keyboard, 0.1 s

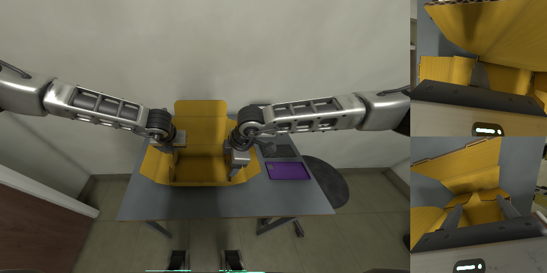R 93 429 264, -8 99 7, -2 7 -100, 78. L -117 431 330, 0 94 35, 100 0 -2, 0. Base. Head 0 48. Camera 1312, 0 74 67, 100 0 0

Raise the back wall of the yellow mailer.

R> a1 f3 w2 k1
